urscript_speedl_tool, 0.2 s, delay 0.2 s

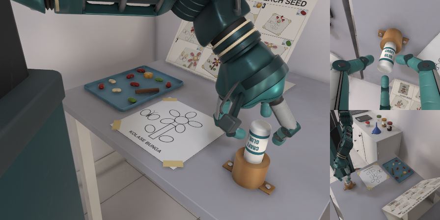R 168 247 363, 39 89 23, -50 0 87, 52, tips 0 -35 152, 29 17 152, -29 17 152. Base. Camera 366, 2 52 85, 100 -3 0

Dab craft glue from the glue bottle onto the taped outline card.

speedl(in_tool([0.003, 0.000, 0.006, 0.00, 0.00, 0.00]), a=5)
rq_move(165)
set_thumb([0.000, 0.000, 0.000])
set_index([0.000, 0.000, 0.000])
set_middle([0.000, 0.000, 0.000])
set_base([0.000, 0.000, 0.00])
